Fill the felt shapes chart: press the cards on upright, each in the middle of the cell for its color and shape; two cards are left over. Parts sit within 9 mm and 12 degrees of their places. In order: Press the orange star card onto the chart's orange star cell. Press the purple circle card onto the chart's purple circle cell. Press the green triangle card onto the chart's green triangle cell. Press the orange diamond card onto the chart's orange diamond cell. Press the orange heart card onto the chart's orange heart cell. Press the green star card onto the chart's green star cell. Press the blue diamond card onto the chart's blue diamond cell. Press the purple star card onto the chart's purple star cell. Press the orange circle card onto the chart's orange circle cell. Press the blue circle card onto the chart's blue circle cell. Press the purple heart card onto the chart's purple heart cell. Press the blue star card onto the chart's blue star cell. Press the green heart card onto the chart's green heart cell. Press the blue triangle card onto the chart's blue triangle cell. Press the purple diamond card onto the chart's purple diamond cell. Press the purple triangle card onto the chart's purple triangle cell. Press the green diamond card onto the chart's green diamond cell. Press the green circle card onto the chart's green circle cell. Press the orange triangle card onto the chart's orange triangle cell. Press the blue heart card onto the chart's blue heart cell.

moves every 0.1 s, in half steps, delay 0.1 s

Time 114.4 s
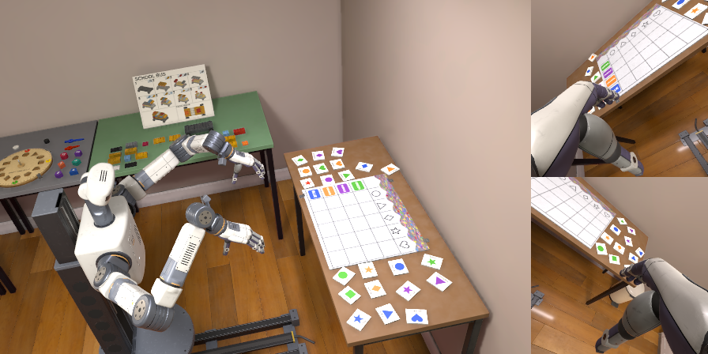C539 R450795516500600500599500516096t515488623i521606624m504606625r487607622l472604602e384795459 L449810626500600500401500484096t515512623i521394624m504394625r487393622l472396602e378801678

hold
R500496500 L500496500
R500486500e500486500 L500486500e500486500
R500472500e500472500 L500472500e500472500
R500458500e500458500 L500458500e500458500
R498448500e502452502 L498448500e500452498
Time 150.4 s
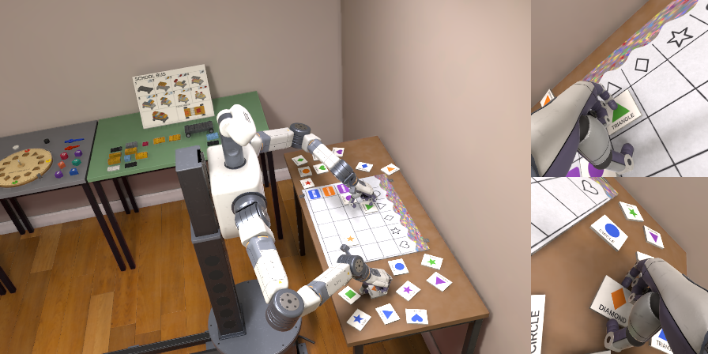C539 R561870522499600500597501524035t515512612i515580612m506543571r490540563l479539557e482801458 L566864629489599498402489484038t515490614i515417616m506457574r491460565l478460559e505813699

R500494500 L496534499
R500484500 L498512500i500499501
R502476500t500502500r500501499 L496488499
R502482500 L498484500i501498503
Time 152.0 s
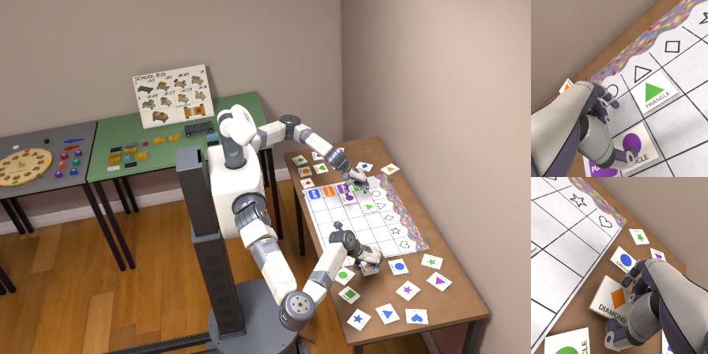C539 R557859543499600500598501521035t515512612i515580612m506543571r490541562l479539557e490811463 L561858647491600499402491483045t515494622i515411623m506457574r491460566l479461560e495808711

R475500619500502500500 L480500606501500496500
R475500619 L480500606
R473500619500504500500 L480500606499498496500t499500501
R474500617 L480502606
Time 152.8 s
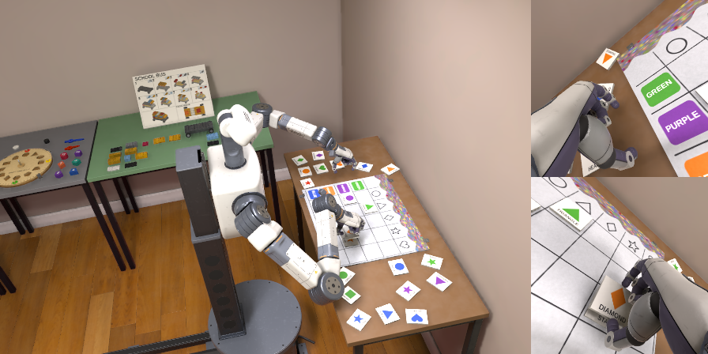C539 R547860589500600500598501517035t515512612i515580612m506543571r490541562l479539557e515839504 L554858689496600499402495483046t514494622i515412623m506457574r491460566l479461560e464801730

R483518576 L482508598
R488528553500502498500 L482512588501498496500t501501500
R494534527 L487520567501500496500
R497536512 L491530547t499500500
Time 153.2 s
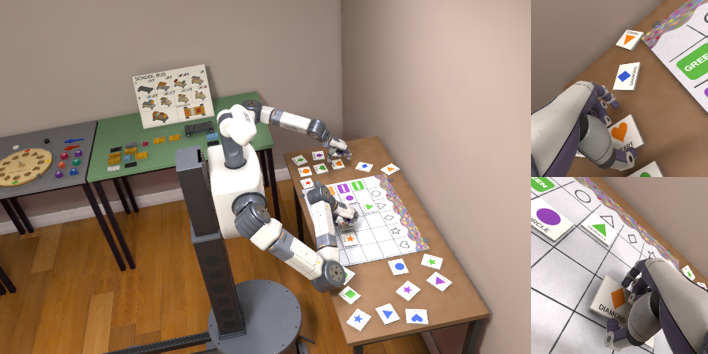C539 R544864603500600499599500516035t515512612i515580612m506543571r490541562l479539557e519844520 L550860708498600499402498482046t515495622i515412623m506457574r491460566l479461560e452797733

R500528502 L494530525500500498500t499500500
L497518512
hold
hold
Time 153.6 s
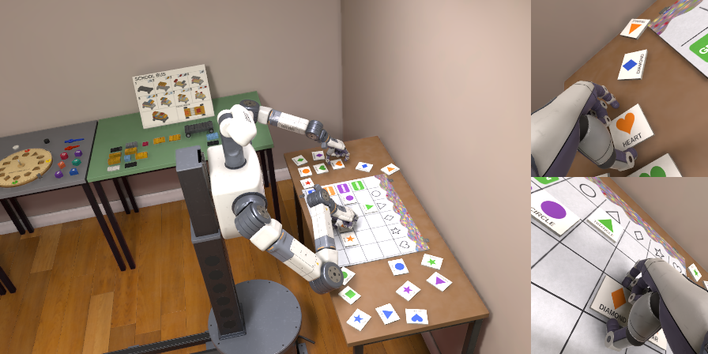C539 R543868604500600500599500516035t515512612i515580612m506543571r490541562l479539557e517846521 L550865713499600500402499482046t514495622i515412623m506457574r491460566l479461560e449797734

Re505494497
Re520476492
Re538456488
Re546444486
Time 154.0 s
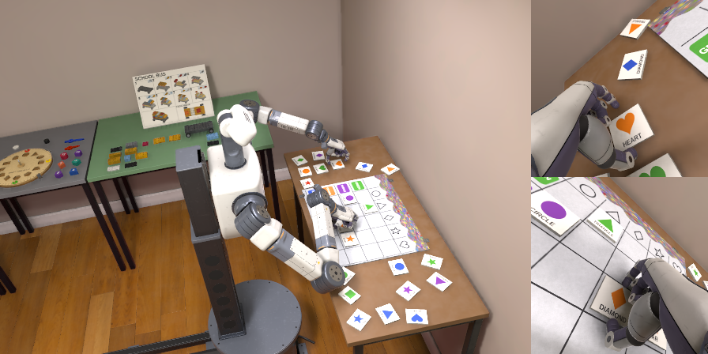C539 R543868604500600500599500516035t515512612i515580612m506543571r490541562l479539557e518845520 L550865712499600500402499482046t514495622i515412623m506457574r491460566l479461560e449797734

R500500500e546438488
Re543436491
Re538440494
hold
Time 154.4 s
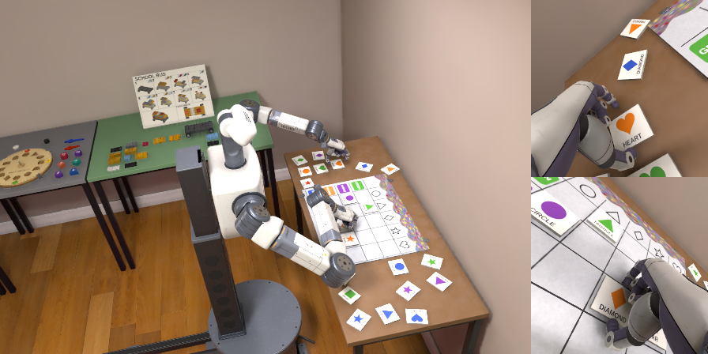C539 R543868604501600500599499516034t515512612i515580612m506543571r490541562l479539557e527833518 L550865712499600500402499482046t514495622i515412623m506457574r491460566l479461560e449797734

hold
hold
Rt500501500 L500516500t501498498i500505493
Ri500499500 L500532500t501496493i500505492
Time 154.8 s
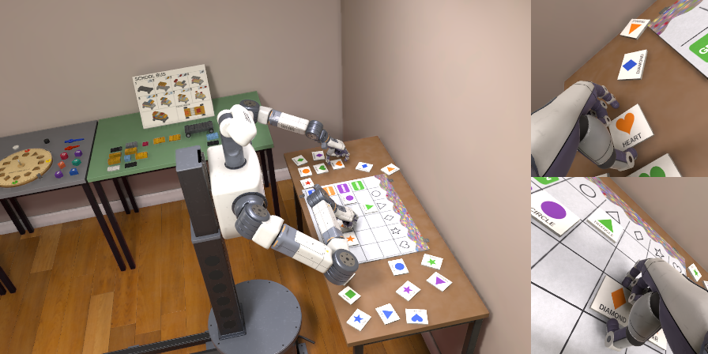C539 R543868604500600500599500516034t515512612i515580612m506543571r490541562l479539557e530829518 L550865712499600500402499482046t514495622i515412623m506457574r491460566l479461560e449797734

R500498500t500499502i500501502 L500538500t501495492i500504492
R500492500t500498503i500502503 L500528500t500495492i500504493
R498482500500500502500t500498503i500502503 L500520500t500496497i500501500
R492476500499500504500m500500501r500500501l500500501e509486504 Lt500497499i500502499m500500499r499500499l500500499
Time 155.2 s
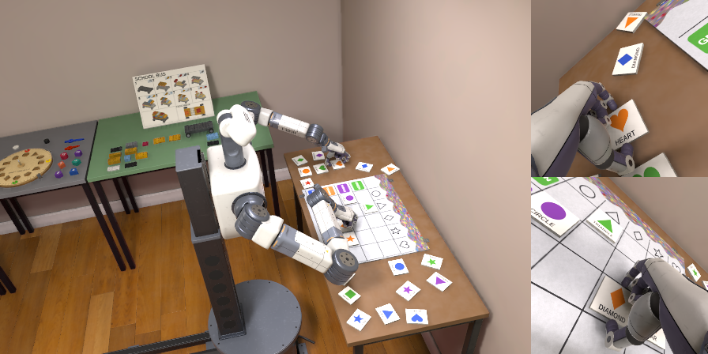C539 R543867604500600500599500516037t515511614i515582615m506543571r490541562l479539557e530829518 L549870712499600500402499482036t515489612i515420612m506457574r491460566l479461560e450798734

R471480500499500512500m500500502r500500502l500500502 Lm500500498r499500498l500500498
R455490498498500520500i500501500m500500503 L502510500
R458500497496500520500r500500502l500500502 L502508500i500501499m500500498r500500498l500499498
R472508498497500512500 L502504500
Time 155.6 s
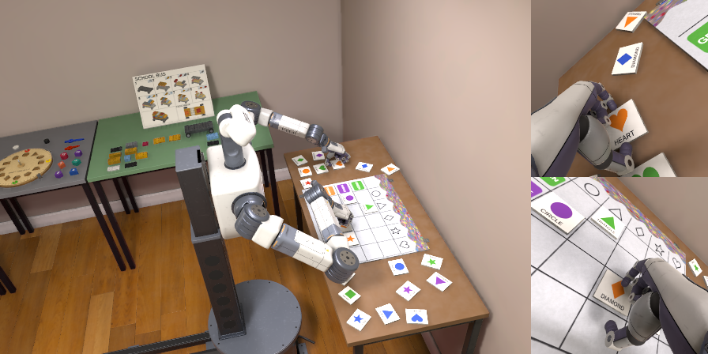C539 R537864603491600499598509516038t515510615i515583616m506543573r490541564l479539558e530828518 L549870712499600500402499482036t514489612i515420612m506457572r490460564l479461558e450798733

R488524499499500506500 L502498500
R498534500r500499501 L502492500t501497500
R500512500 L502484500
R496488499 L500478500
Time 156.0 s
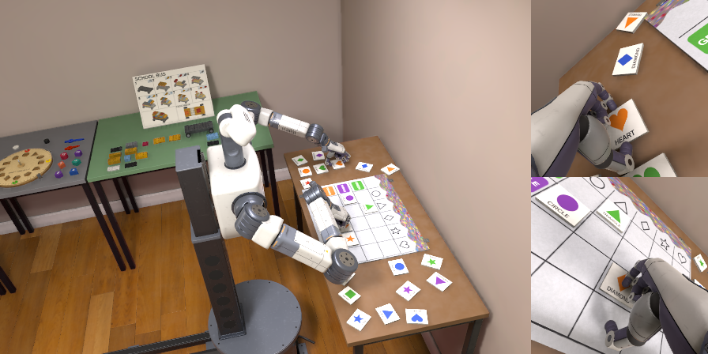C539 R535866603490599499598510516037t515510615i515581613m506543574r490540566l478539559e529829519 L549869712499600500402499482035t515488612i515420611m506457571r490460563l479460557e450798733

R496484499i500503503 L500482500
R500488500
Ri500500501
Ri500499500 Lt500500497i500500498m500500503r500500503l500501503
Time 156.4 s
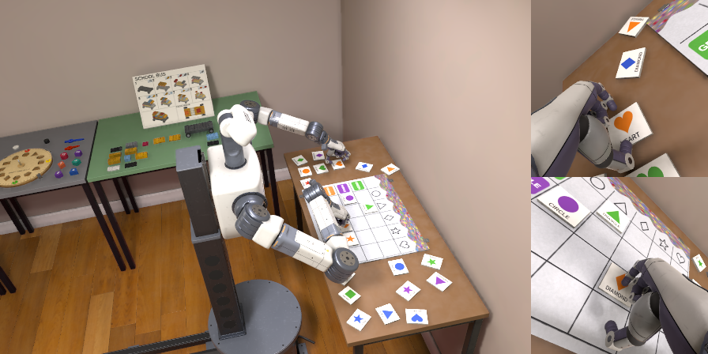C539 R534863603488599498598512516039t515510615i515585616m506543574r490540566l478539560e530829519 L549866712499600500402499482033t515486612i515421611m506457571r490460563l479460557e449797734

Lt500500499i500501500m500500502r500500502l500501502
R507494495500496500500t500496505i500504506 L502498500t500500502i500500502
R519482488500490498500t500496506e508476475 L502494500t500503507i500496507m500500501r500500501
R538474476500482498500t500497505 L502492500t500506510i500492511l501500501
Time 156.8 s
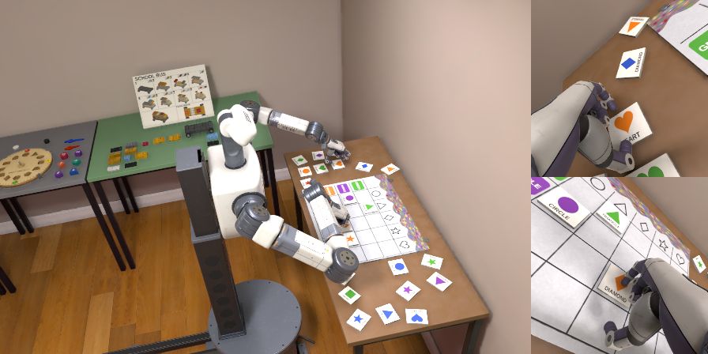C539 R535863603488599498598512517043t515508618i515588620m506543574r490540566l478539560e530829519 L550866712499600500402499482033t515486612i515421612m506457573r490460565l478461559e449797734

R559476464500478498500 L500492500t500508508i500492509m500500501
R577482452500474498500 L500494500t500506505
R588490444503472497500t500499500 L500496500
R594496439503472497500t500499500
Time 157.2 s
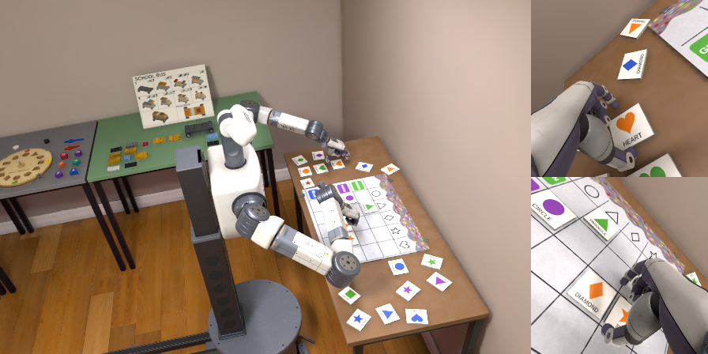C539 R547858595490599496594511532045t515506622i515589623m506543574r490540566l478539560e530821508 L550865712499600500402499482046t515495622i515412623m506457574r490460566l479461560e449797734

R596500440503474497500
R596500440501474496500
R598500440503474497500e482468453
R598500438503474497500
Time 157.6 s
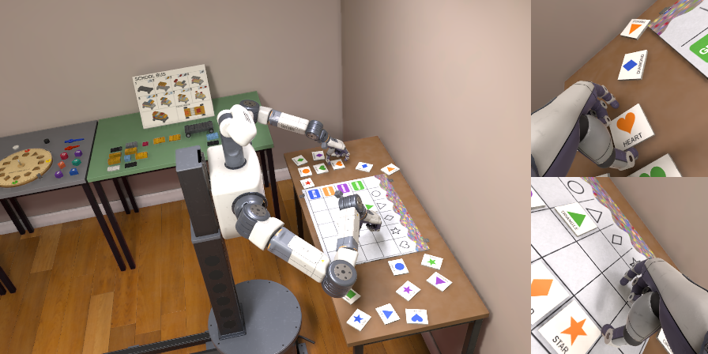C539 R565858583493600496587509549046t515505622i515589623m506543574r490540566l478539560e525815494 L550865712499600500402499482046t515495622i515412623m506457574r490460566l479461560e449797734

R596500438503474497500
R596500440503474497500
R596500440503472497500
R596500440501472496500
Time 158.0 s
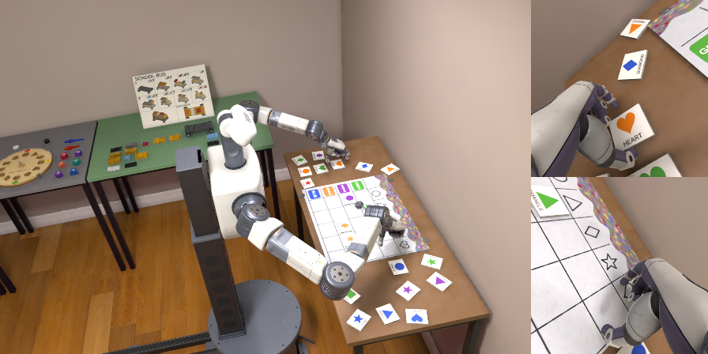C539 R585858572495600497577506564046t515505622i515589623m506543574r490540566l478539560e523811488 L550865712499600500402499482046t515495622i515412623m506457574r490460566l479461560e449797734

R596500440501474496500
R596502440503474497500
R596504440503472497500
R591508443503472497500
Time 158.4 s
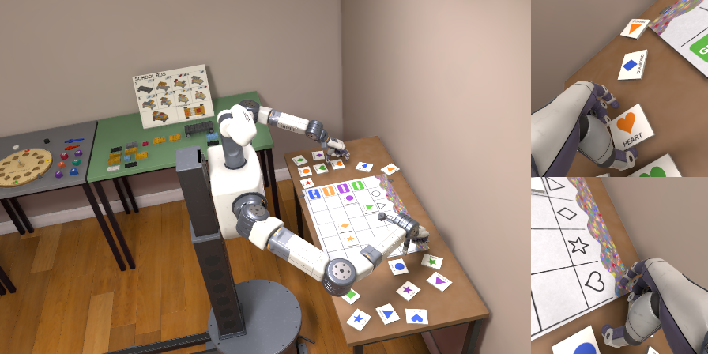C539 R603858560497600498564504576046t515505622i515589623m506543574r490540566l478539560e525809491 L550865712499600500402499482046t515495622i515412623m506457574r490460566l479461560e449797734

R581514449503474497500
R562522461501478496500
R541530472501482496500
R524530483500486498500
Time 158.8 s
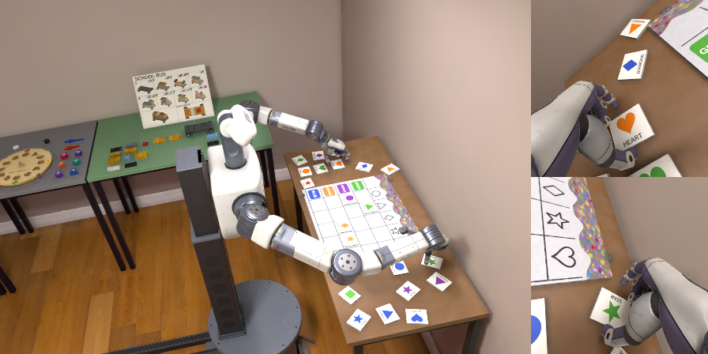C539 R618861551499600499551501586046t515505622i515589623m506543574r490540566l478539560e532810501 L550865712499600500402499482046t515495622i515412623m506457574r490460566l479461560e449797734

hold
hold
hold
R500500500
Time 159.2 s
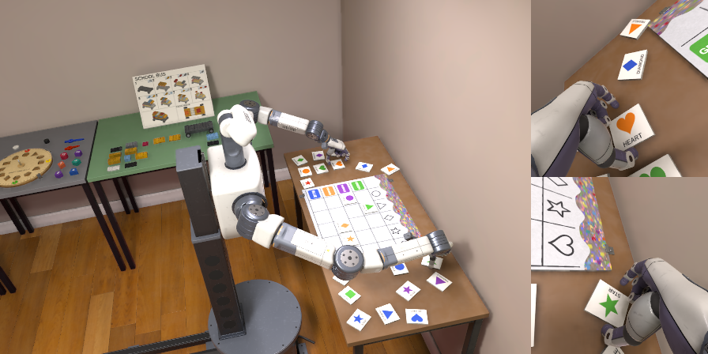C539 R620865549499600500547501588046t515505622i515589623m506543574r490540566l478539560e534811506 L550865712499600500402499482046t515495622i515412623m506457574r490460566l479461560e449797734

hold
L500510500t500496495i500505493
L498526500t500495493
L498536500t500495491i500504492e511502498
L498534500t500496492i500504493e511502498
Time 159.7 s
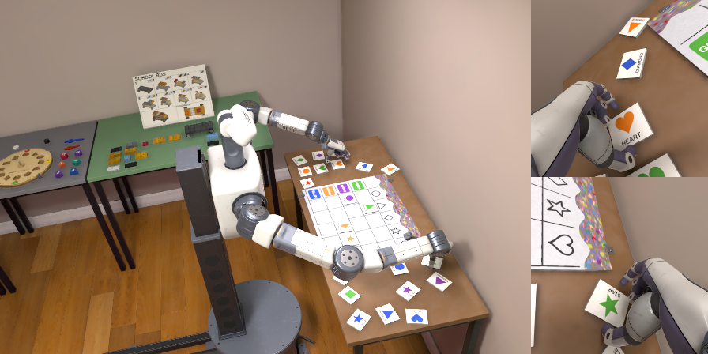C539 R620865549499600499547501588046t515505622i515589623m506543574r490540566l478539560e534811506 L550867712499600500402499482040t515491618i515417617m506457574r490460566l479461560e449798734

L500520500t500498499i500502500
L500514500t500497499i500502499m500500498r500500498l500500498
Li500502499
Lm500500497r500500497l500500498
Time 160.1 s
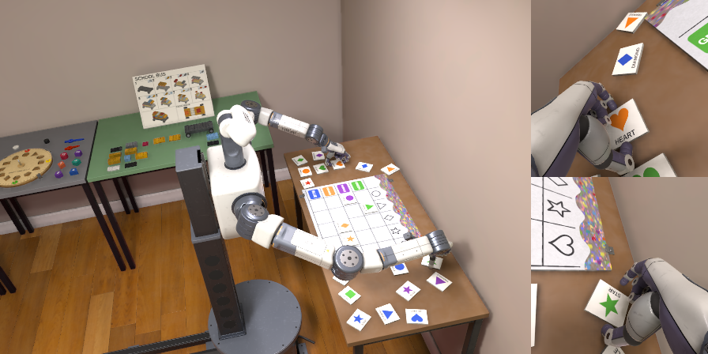C539 R620864549499600499547501588046t515505622i515589623m506543574r490540566l478539560e534811506 L550870712500600500402500482035t515488612i515419613m506457574r490460565l479461559e450798734

L500510500
hold
L500508500
hold
L500506500
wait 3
L500498500
L500492500
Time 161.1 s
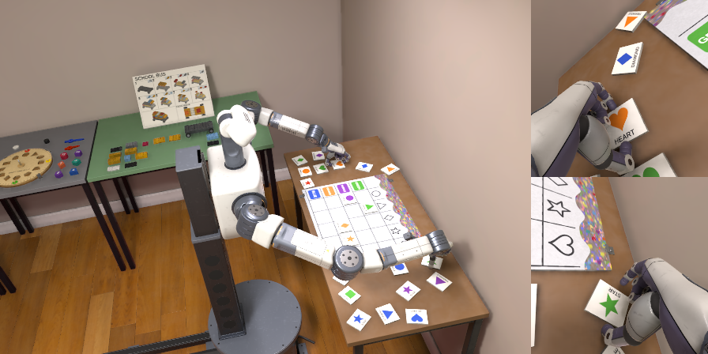C539 R620864549499600499547501588046t515505622i515589623m506543574r490540566l478539560e534811506 L549870712499600500402499482035t515487611i515419611m506457571r490460563l479461557e450798734

L500482500
L500474500l500499499
L500480500
hold
